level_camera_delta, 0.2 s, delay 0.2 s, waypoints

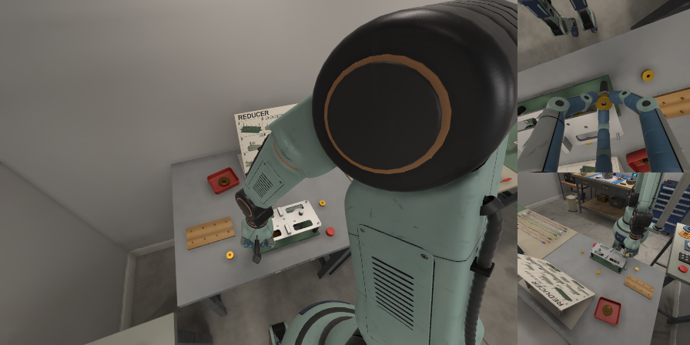R -4 627 251, 0 100 0, -86 0 50, 19, tips 0 -18 146, 16 8 146, -15 9 147. Base. Camera 715, 0 76 65, 100 0 0

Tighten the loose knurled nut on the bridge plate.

R500500500500609500486t500513494i484494492m516488491 B499500500
